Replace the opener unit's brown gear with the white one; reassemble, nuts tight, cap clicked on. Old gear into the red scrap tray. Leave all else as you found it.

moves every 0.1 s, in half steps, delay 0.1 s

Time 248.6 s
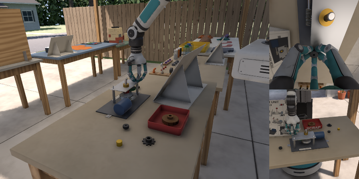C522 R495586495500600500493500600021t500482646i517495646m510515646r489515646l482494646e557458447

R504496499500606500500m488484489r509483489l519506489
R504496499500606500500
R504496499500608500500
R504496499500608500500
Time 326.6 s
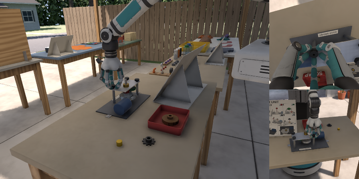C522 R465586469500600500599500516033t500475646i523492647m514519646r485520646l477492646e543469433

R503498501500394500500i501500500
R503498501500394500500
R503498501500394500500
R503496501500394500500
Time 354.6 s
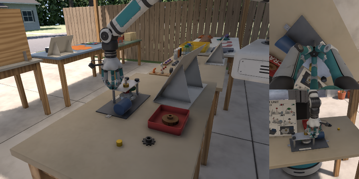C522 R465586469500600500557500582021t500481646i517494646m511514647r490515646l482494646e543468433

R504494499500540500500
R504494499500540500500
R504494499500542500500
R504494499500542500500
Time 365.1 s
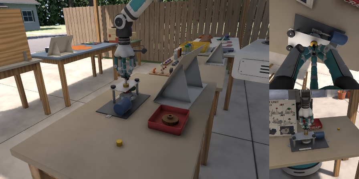C522 R481572475499600500412499453017t500484646i516495646m510513646r490513646l484495646e555451435

hold
R503498501
R503500501
hold
hold
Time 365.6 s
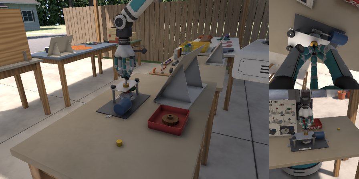C522 R481572475499600500412499453017t500484646i516495646m510513646r490513646l484495646e555451435

hold
R503500501
R502504499
R502508499
R503508501
R503508501
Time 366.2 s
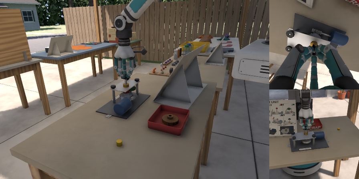C522 R481574475499600500412499453017t500484646i516495646m510513646r490513646l484495646e554452435

R503508501
R503508501i482501490m487488490
R503508501
R504510499
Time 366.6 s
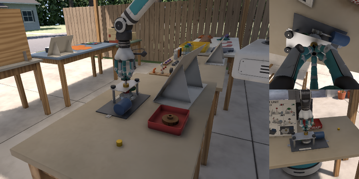C522 R481576475499600500412499453017t500484646i516495646m510513646r490513646l484495647e553453435

R504510499
R503508501
R503508501
R503508501
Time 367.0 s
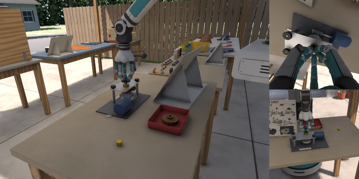C522 R481579475499600500412499453017t500484646i516494646m510514646r490513646l484495647e553454436

R503510501
R503510501
R503510501
R503508501
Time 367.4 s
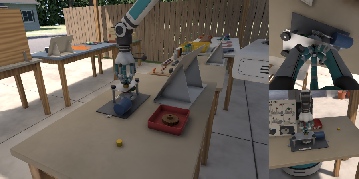C522 R481581475499600500412499453017t500484646i516494646m510514646r490513646l484495647e552456436

R503504501
hold
hold
R503498501
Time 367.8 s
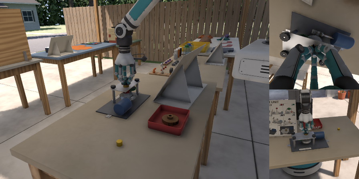C522 R481582475499600500412500453017t500484646i516495646m510514646r490513646l484495646e552456436

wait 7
Rt500510495i485502492m490490493r509489492l514505492
Rt500504498i494501497m496496497r503496497l506502497
Rt500499500i501500500m500501500r499500500l500499500
hold
Rt500499500m500501500r500500499l499500500
Ri500499500r500501500l499500500
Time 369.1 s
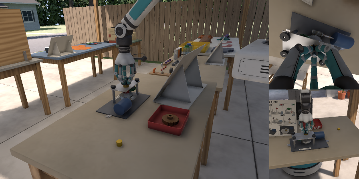C522 R481582475499600500412499453021t500482647i518495646m511515647r489515646l482494647e552456436

Rt500498500i502499500m501502500r499502500l497499500
Rt500495499i504498499m502503499r498503499l496499499
Rm503503499r498503499l495498499
Rt500496500i502499500m501502500r499501500l497499500
R503496501i502499501m501502501r499502501l498499501
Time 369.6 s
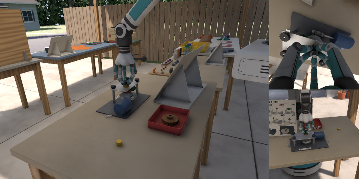C522 R481582475499600500412499453029t500477646i521493646m513518646r487518645l478493646e552456436

R503488501t500499501m501501501r499502501
R503476498m501501500
R503458498i501500500
R502446496r499501500
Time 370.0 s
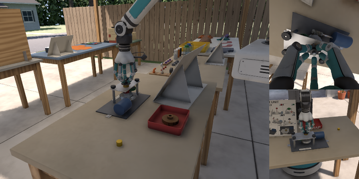C522 R481578475499600500412499453032t500476647i522492646m514519646r486519646l477492647e553453435

R502456482
R505476461
R504500434
R501514417
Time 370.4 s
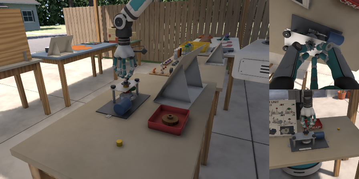C522 R481572467499600500412499453032t500476647i523492646m514519646r486520646l477492647e555448431

R502526407
R502530404
R501532402
R501534402
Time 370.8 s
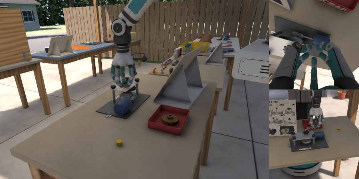C522 R480579447500600500412500453033t500476647i523492646m514520646r486520646l477492647e552447422

R501534402500500500500
R503534401
R503532401
R504534403
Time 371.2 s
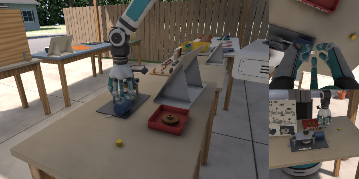C522 R480586426500600501412500453033t500476647i523492646m514520646r486520646l477492647e548448412

R502534404
R501534402
R501532402
R504534403
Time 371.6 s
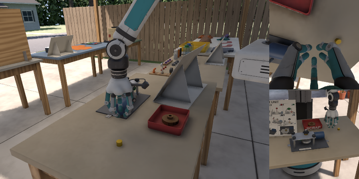C522 R480594405500600501412500453033t500476647i523492646m514520646r486520646l477492647e544452402

R501530410
R502528418
R501520438
R502514457
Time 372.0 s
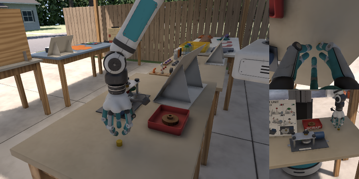C522 R479601388500600501412500453033t500476647i523492646m514520646r486520646l477492647e542457392

R503506479
hold
R503498501
hold
hold
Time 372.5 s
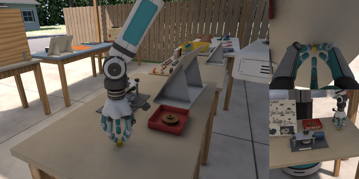C522 R479602385500600500412500453033t500476647i523492646m514520646r486520646l477492647e541458391

R502506499
R501514497
R501524497
R500526500t500502500i499500500m500499500r500499500l502501500
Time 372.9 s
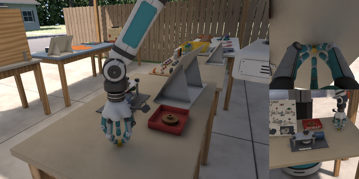C522 R479605384500600500412500453033t500476647i523492646m514520646r486520646l477492647e540460391

R503522501t500505500i496501500m498496500r502497500l505502500
R503514501t500506500l505502500
R503506501t500506499i496502500m497496500r503497500l506502499
Rt500506500i496502500m497496500r503496500l506502500
